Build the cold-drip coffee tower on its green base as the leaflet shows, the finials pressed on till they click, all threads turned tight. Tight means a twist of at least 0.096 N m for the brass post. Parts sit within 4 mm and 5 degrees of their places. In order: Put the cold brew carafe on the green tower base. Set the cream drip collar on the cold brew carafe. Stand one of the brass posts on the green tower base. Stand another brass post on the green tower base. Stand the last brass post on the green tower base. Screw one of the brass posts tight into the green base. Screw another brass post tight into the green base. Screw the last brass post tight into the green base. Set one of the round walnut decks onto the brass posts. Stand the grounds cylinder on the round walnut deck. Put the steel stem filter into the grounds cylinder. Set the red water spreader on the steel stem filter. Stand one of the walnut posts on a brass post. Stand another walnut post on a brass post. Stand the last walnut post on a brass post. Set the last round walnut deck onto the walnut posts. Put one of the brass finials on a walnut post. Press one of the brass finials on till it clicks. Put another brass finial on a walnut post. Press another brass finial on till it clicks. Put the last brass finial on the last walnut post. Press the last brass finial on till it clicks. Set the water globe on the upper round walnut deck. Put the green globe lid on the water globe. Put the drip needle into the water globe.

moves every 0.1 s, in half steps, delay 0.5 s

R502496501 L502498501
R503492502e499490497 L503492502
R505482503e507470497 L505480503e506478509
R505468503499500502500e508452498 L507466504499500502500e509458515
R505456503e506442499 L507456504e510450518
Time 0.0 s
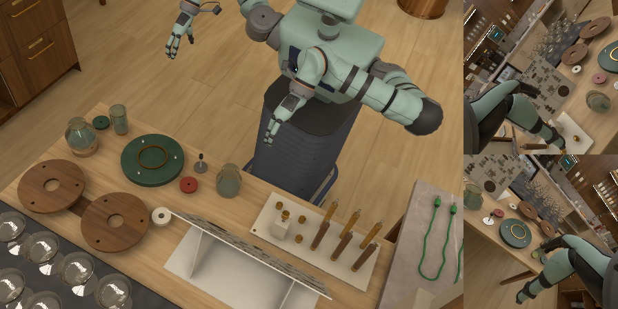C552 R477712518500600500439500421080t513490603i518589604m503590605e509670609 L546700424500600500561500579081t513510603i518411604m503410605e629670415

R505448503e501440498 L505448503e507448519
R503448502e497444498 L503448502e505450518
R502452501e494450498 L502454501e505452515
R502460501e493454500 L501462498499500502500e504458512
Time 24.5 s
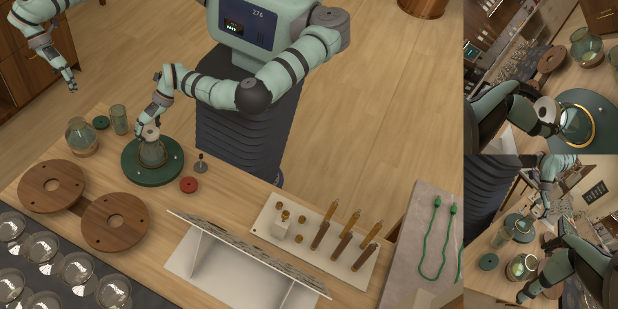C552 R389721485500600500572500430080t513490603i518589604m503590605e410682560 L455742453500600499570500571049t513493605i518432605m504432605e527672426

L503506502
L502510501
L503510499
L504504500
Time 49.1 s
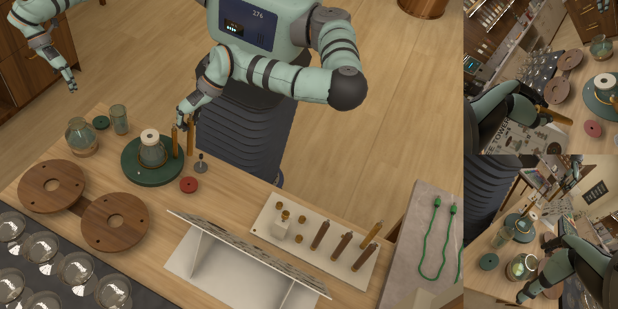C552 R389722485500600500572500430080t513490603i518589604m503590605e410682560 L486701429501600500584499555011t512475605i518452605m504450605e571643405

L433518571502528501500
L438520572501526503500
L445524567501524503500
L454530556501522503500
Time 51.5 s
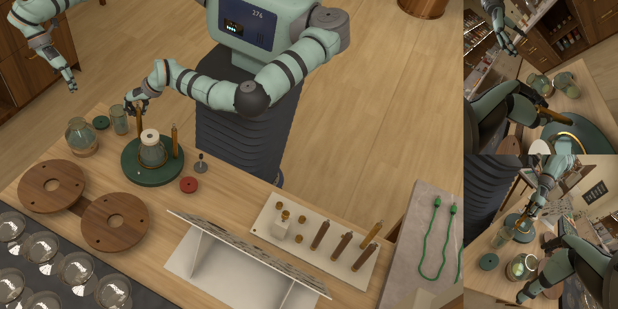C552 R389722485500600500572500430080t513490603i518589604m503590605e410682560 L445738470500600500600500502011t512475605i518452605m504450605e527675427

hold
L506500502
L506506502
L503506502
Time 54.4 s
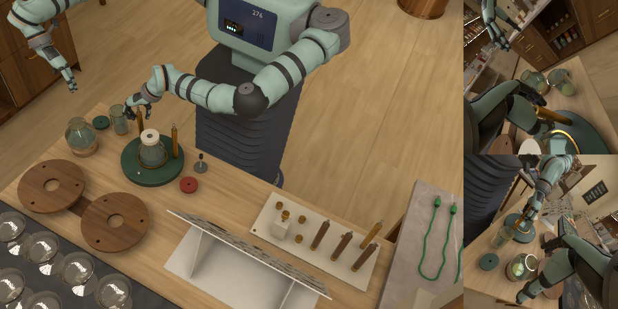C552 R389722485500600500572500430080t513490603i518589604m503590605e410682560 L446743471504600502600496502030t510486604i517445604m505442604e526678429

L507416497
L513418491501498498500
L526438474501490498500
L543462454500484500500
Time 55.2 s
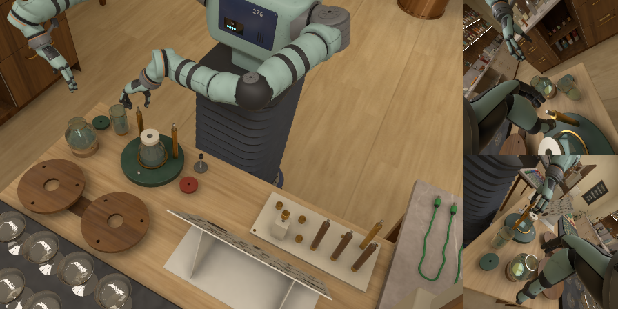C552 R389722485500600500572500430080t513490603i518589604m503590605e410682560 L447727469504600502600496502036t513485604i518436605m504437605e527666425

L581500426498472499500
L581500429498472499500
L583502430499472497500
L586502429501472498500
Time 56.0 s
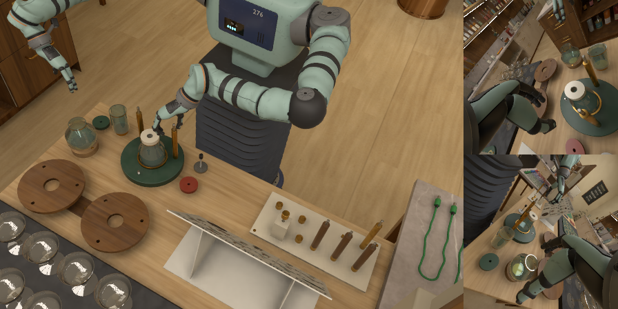C552 R389722485500600499572500430080t513490603i518589604m503590605e410682560 L475722439502600503592497539036t513485604i518436605m504437605e557660407

L593500443499472497500
L595502444498470499500
L598502446498470499500
L599500449498470499500
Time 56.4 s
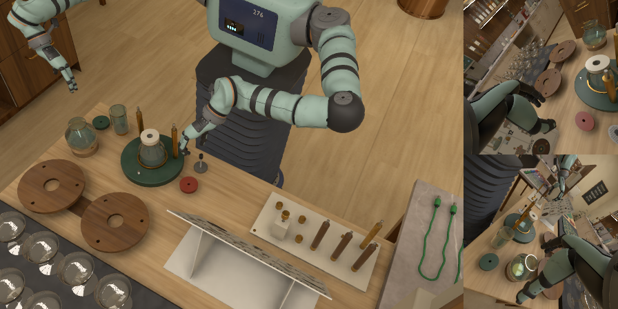C552 R389722485500600500572500430080t513490603i518589604m503590605e410682560 L494723424501600503582498558036t513485604i518436605m504437605e577658403

L599500452500470500500
L600500455501472498500e573476537
L599500456499472497500e567470540
L599500461498472499500
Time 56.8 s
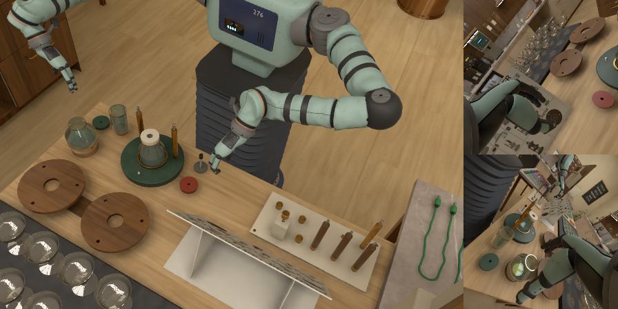C552 R389722485500600499572500430080t513490603i518589604m503590605e410682560 L514723411500600503567498574036t513485604i518436605m504437605e598655405

L601500465498472499500
L603498466498470499500
L604498467498470499500
L604500471498472499500
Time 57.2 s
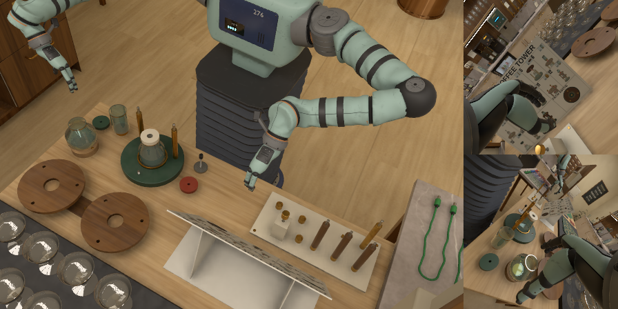C552 R390721485500600500572500430080t513490603i518589604m503590605e410682560 L535723399500600503549498587036t513485604i518436605m504437605e617651413

L603500473498474499500
L603498476501472498500
L607498478501472498500
L606498480498474499500
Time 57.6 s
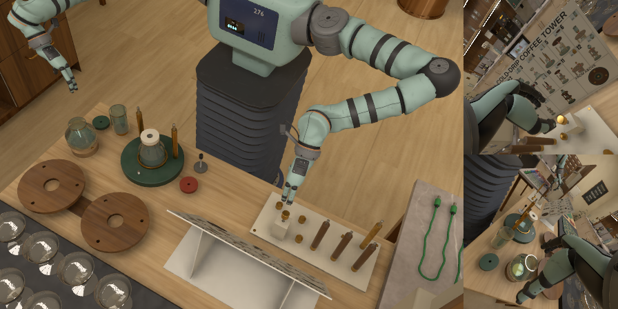C552 R390722485500600500572500430080t513490603i518589604m503590605e410682560 L558724391499600502528499596036t513485604i518436605m504437605e631646424

L605500484498474499500
L606504487498472499500
L603508487498474499500e511494528
L594516491499476497500
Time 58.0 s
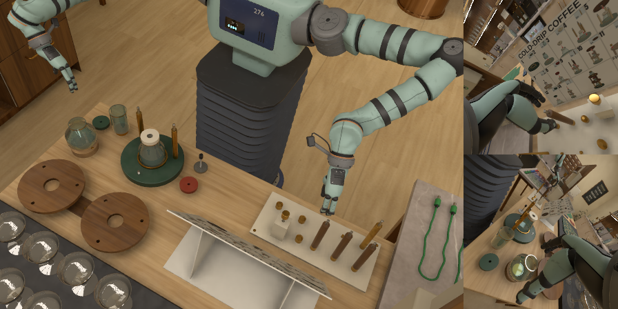C552 R390721485500600500572500430080t513490603i518589604m503590605e410682560 L581724384499600501507499600036t513485604i518436605m504437605e640640435

L567528495501482498500
L540532497500490500500
L519520500
L503504502
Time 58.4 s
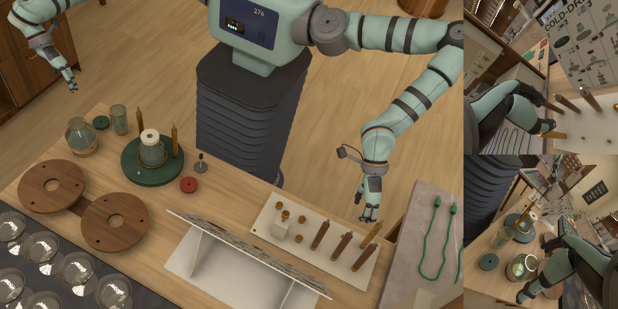C552 R390721485500600500572500430080t513490603i518589604m503590605e410682560 L604725380499600501486499599036t513485604i518436605m504437605e644635444

hold
hold
hold
hold
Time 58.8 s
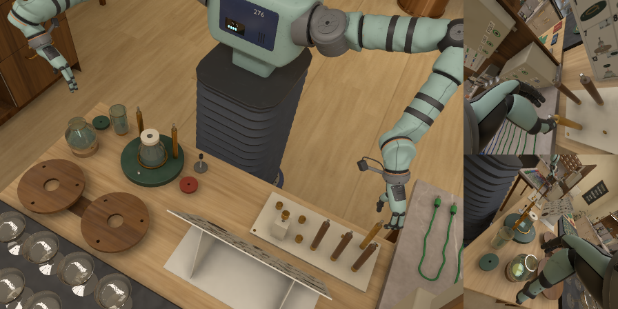C552 R390721485500600500572500430080t513490603i518589604m503590605e410682560 L620731378500600501473499596036t513485604i518436605m504437605e644636445

hold
L499498502
hold
hold
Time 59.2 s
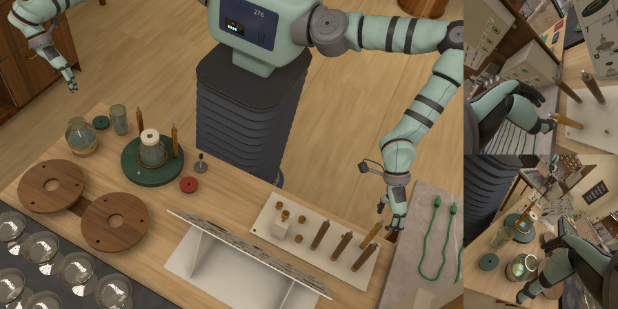C552 R390721485500600500572500430080t513490603i518589604m503590605e410682560 L620732378500600501473499596036t513485604i518436605m504437605e644637445

hold
L502518504
L501538506498498499500
L502546504
L503546502
L501542503
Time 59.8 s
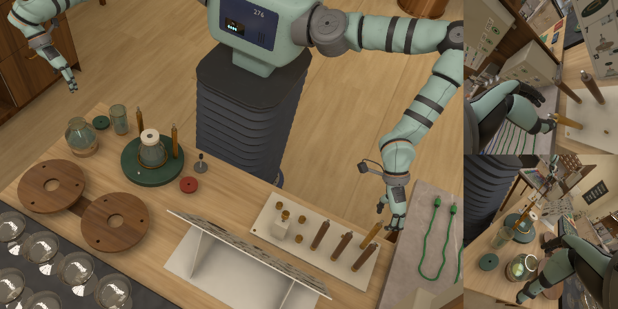C552 R390721485500600500572500430080t513490603i518589604m503590605e410682560 L620732378500600501473499596036t513485604i518436605m504437605e644637445

L501534503
L501520503
hold
hold
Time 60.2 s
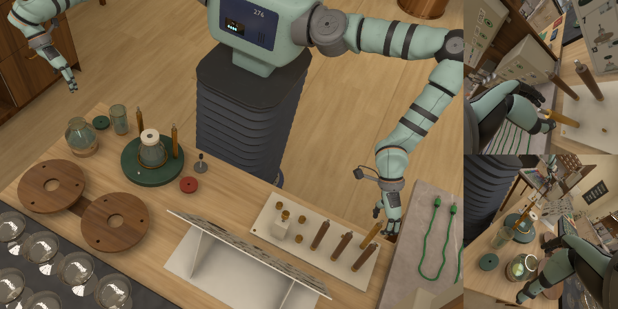C552 R390721485500600500572500430080t513490603i518589604m503590605e410682560 L620740378500600500472500596036t513485604i518436605m504437605e643640441

hold
Lt500491501i500505501m499505501
hold
Lt501490501
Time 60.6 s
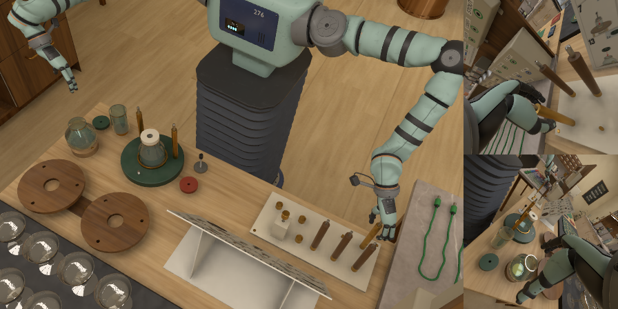C552 R390721485500600500572500430080t513490603i518589604m503590605e410682560 L620747378500600500472500596036t513485604i518436605m504437605e641644436

Lt501492499i500506500m500506500
Li500506500m500506500
Li500507499m501507499
Li500506499m500505499
Lt500498500m501505499
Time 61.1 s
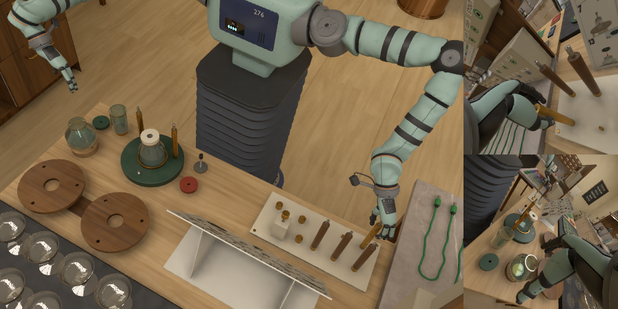C552 R390721485500600500572500430080t513490603i518589604m503590605e410682560 L620747379500600500472500596025t513478605i518440606m503441606e641644436

Lt500496500i500505499m500507499
Lt500493500i499506499
Lt500491499i499506499m500507498
Lt500489498i499506499m501507497
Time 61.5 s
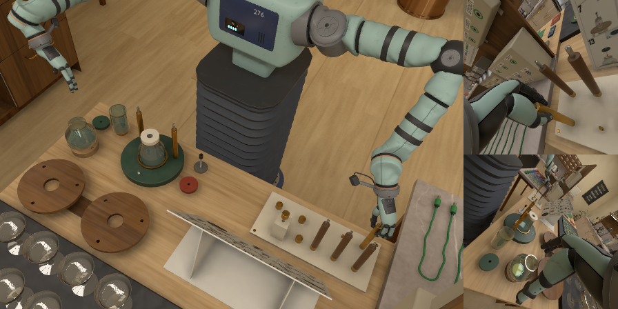C552 R390721485500600500572500430080t513490603i518589604m503590605e410682560 L620747379500600500472500596014t514473604i518447606m503447606e641644436

L501494503t499489497
L501468503
L498440503
L483432508500502500500
L463436514500504500500
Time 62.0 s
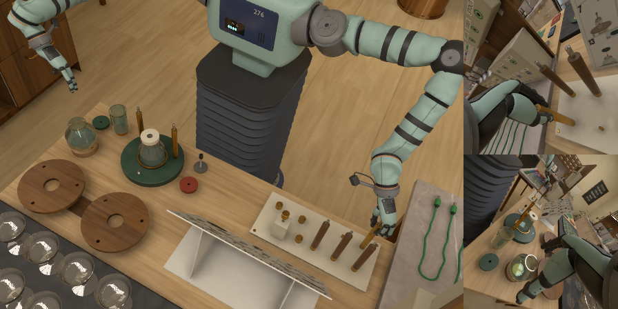C552 R390721485500600500572500430080t513490603i518589604m503590605e410682560 L620747379500600500472500596011t514474606i518450606m503450606e641644436

L438446522500506500500
L418456528500508500500
L410458530500508500500
L407458531500508500500
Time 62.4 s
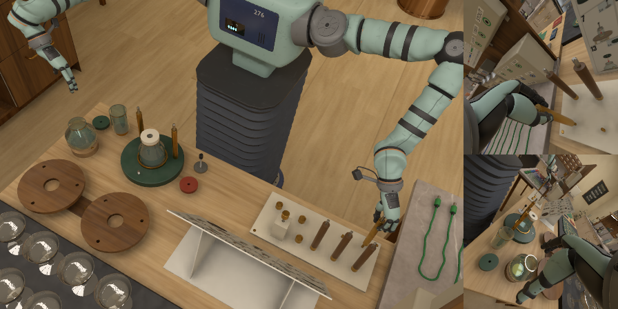C552 R390721485500600500572500430080t513490603i518589604m503590605e410682560 L619739379501600500472500596011t513474606i517451606m504450606e643640440

L407460533502508501500
L407460533502508501500
L407458531500508500500
L412460529500508500500
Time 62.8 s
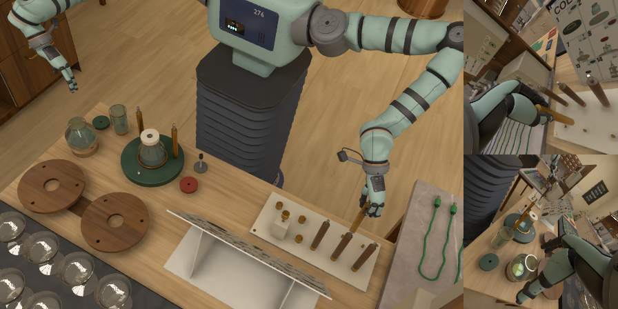C552 R390721485500600500572500430080t513490603i518589604m503590605e410682560 L604728384501600499477501597011t513474606i517451606m504450606e644637444

L433470524502508501500
L457480515
L468482513499502502500e479500477
L468484513499504502500
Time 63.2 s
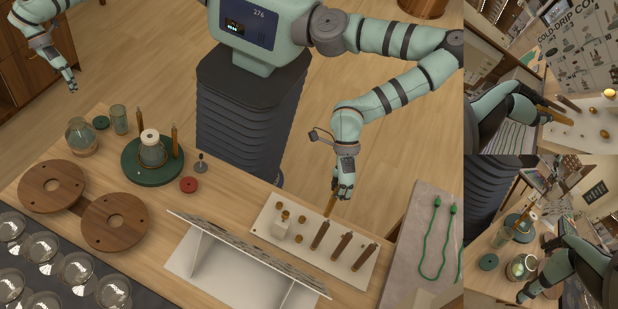C552 R390721485500600500572500430080t513490603i518589604m503590605e410682560 L583719391501600500483500599011t513474606i517451606m504450606e641638439

L466484512500504500500e483522475
L453484518500504500500e480560464
L429484526500506500500e454580442
L409490532502508501500
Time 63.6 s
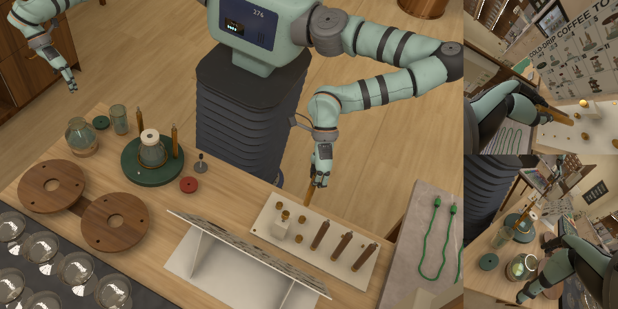C552 R389722485500600500572500430080t513490603i518589604m503590605e410682560 L570713396501600500487500599011t513474606i517451606m504450606e636641431

L400500534500510500500
L400508534500508500500
L399508535499508502500
L401508536499510502500
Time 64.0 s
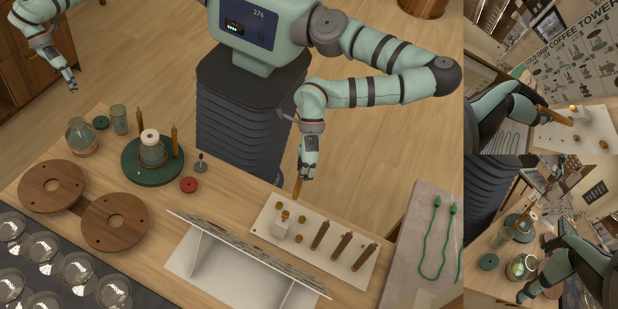C552 R390722485500600500572500430080t513490603i518589604m503590605e410682560 L560710399501600500490500600011t513474606i517451606m504450606e631647424

L404508536499510502500
L405506534499510502500
L405506534502508501500
L405508534502508501500
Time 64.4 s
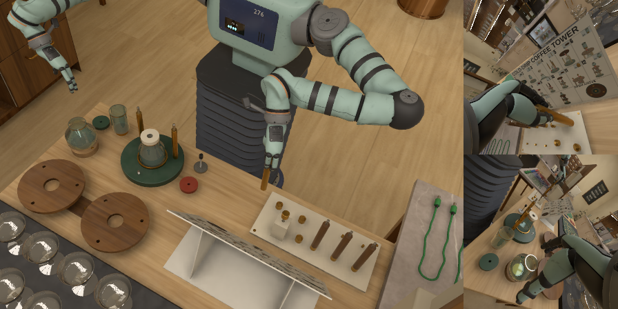C552 R389722485500600500572500430080t513490603i518589604m503590605e410682560 L537711406501600500497500600011t513474606i517451606m504450606e611660409

L403508533501510503500e398502511
L403508533501510503500e403510519
L405508534501510503500e407522526
L405506534501510503500e412526534
